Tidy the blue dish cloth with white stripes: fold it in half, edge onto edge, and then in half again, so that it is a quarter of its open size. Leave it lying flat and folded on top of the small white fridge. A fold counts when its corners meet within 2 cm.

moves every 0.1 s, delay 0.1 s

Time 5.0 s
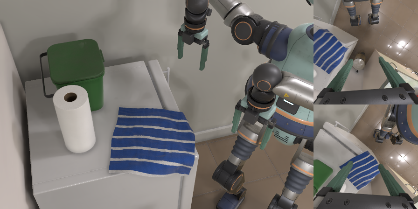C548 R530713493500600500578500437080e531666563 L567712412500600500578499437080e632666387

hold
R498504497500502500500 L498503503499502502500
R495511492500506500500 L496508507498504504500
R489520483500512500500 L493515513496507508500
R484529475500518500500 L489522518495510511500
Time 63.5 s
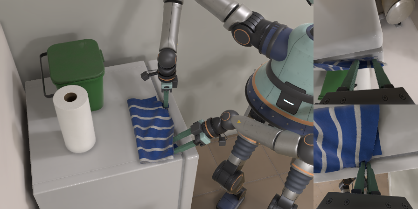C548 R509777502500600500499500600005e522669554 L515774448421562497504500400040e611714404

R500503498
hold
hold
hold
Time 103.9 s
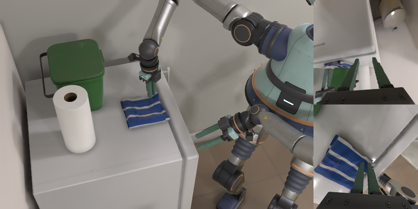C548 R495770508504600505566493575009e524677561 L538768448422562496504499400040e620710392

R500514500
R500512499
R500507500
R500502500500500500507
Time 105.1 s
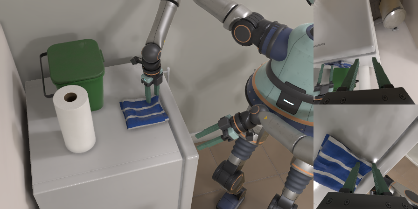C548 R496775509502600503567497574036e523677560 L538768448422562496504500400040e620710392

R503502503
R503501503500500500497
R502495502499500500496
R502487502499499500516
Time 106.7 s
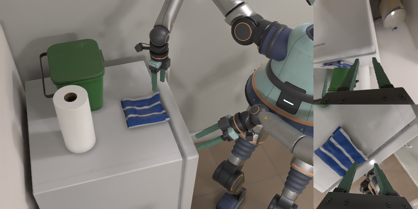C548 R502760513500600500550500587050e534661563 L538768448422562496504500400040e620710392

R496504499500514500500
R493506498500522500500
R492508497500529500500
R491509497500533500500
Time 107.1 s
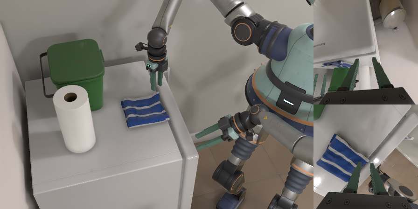C548 R500762512500600500566500575026e532662562 L538768448422562496504499400040e620710392

R491510498500533500500
R492513498500528500500
R494517498500521500500
R497518499500511500500
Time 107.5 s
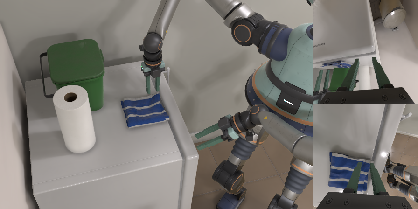C548 R496767511500600500594500534026e528665560 L538768448422562496504499400040e620710392

R499517500
R500515500
R501513500500500500500
R501508500
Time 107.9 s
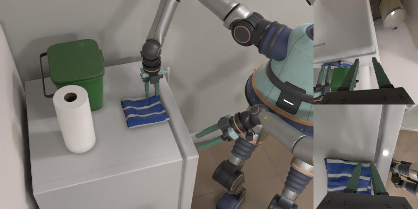C548 R495775511500600500596500528026e525671559 L538768448422562496504500400040e620710392

R501503500500500500494
R500504500
hold
R500504500
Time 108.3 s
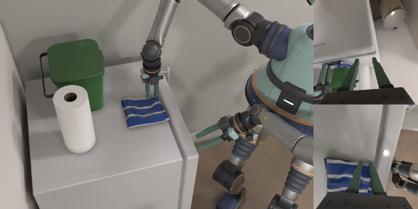C548 R495775511499600500596500528021e524672559 L538768448422562496504500400040e620710392

R500504500500500499496
R499504500
R499504500500500500495
R498504500
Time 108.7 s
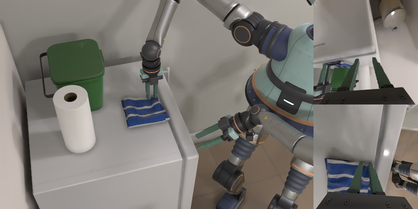C548 R495775511500600500596500528014e524672559 L538768448422562496504500400040e620710392

R498504500
R498504500
hold
R499504500
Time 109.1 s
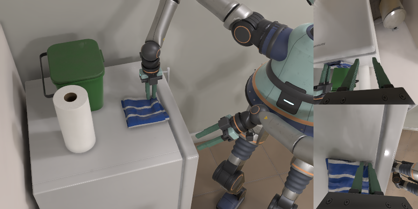C548 R494775511500600500596500528013e524672559 L538768448422562496504500400040e620710392

hold
hold
hold
R500495501
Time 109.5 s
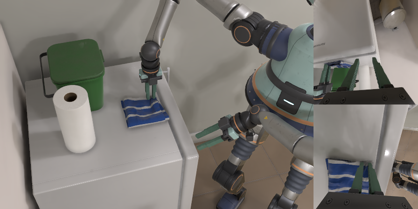C548 R494775510500600500596500528013e524673559 L538768448422562496504500400040e620710392

R500487501500499499537
R502481501500496499500
R506478502500492500500
R510478503500488500500
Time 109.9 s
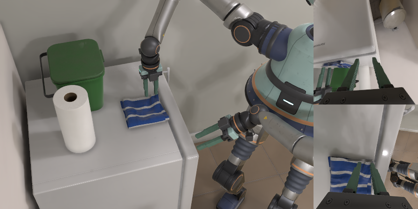C548 R495769511501600500595499532032e526669559 L538768448422562496504500400040e620710392

R513479504500486500500
R511484504500487500500
R508489503500490500500
R504495501
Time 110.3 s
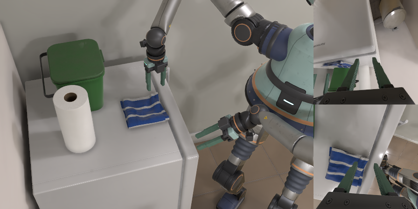C548 R499761512500600500587500549050e532661561 L538768448422562496504500400040e620710392

R502498500
hold
hold
R497503499500503500475
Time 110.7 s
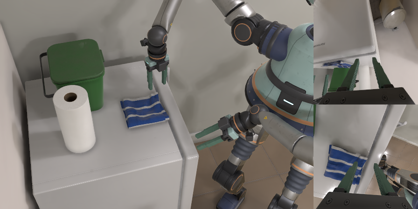C548 R500760512500600500586500551050e533660561 L538768448422562496504500400040e620710392

R494507499500507500500
R490511498500512500500
R489513497500515500500
R490517497500513500500
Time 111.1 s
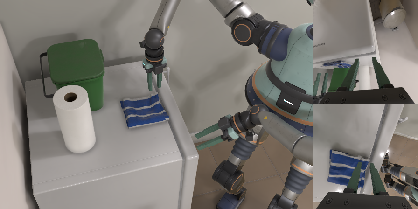C548 R497763512500600500592500539025e530662560 L538768448422562496504500400040e620710392

R493520498500509500500
R497519499
R499516499
R500514499
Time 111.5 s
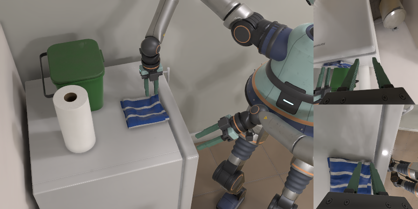C548 R495771511501600500596499529025e526668559 L538768448422562496504500400040e620710392

R500513500
R500508500
hold
R500504500500501500495
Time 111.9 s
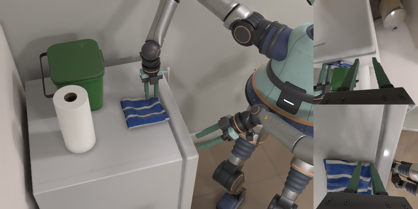C548 R495775511500600500596500529025e524672559 L538768448422562496504500400040e620710392

hold
R500503501
hold
R500503500500499499495
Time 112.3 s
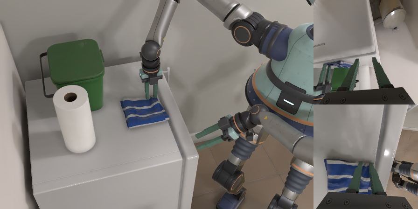C548 R494775511500600500596500528020e524672559 L538768448422562496504500400040e620710392

R499503500
R498503500500500500496
R498503500
R499503500
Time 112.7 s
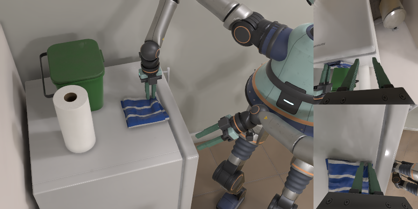C548 R494775511500600500596500528012e524672559 L538768448422562496504500400040e620710392

R499503500
R499503500
hold
R500500501
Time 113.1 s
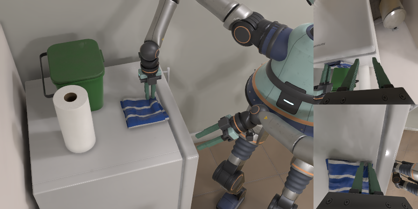C548 R493775510500600500596500528012e524672559 L538768448422562496504500400040e620710392

R500493501
R500486501501500500538
R501480500501499500500
R504479501500496500500
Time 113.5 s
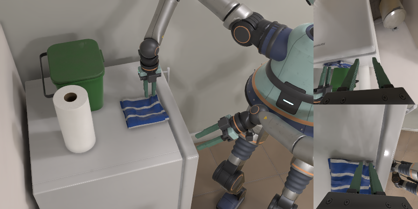C548 R493771511500600501596500528022e525670559 L538768448422562496504500400040e620710392

R508481503500491500500
R511483504500488500500
R512484503500488500500
R510486503500489499500
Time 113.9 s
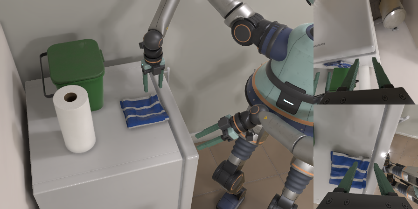C548 R497762512499600500591500541050e529663560 L538768448422562496504500400040e620710392

R508489503500492499500
R505494502500495500500
hold
hold
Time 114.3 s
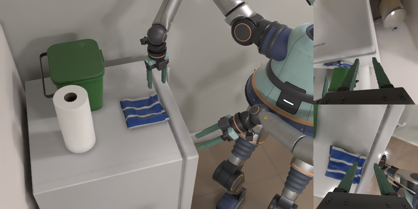C548 R500759513500600500586500550050e534659561 L538768448422562496504500400040e620710392

hold
R502496498500498500530 L505498497500500499540
R505491497500495500500 L512495493
R509484495500491500500 L520492488500500498500
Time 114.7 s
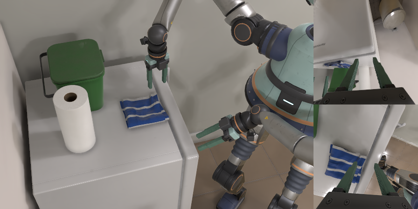C548 R500757512500600500585500553057e534659561 L539768448422563496504499400048e620710392

R512479493500488500500 L525489485500500497500e517485482
R512477493500487500500 L527488484500500497500e518481482
R512479494500488500500 L526490484500500497500
R509484495500491500500 L520493488
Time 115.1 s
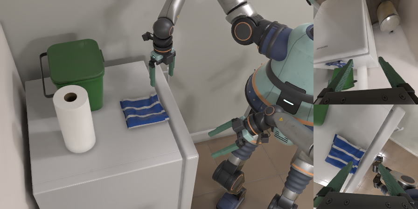C548 R505748509500600500574500567080e538655563 L550763441425566497504499400080e627704385

R506489496500494500500 L513494492500500498500
R503495498500497499500 L506497496
hold
hold
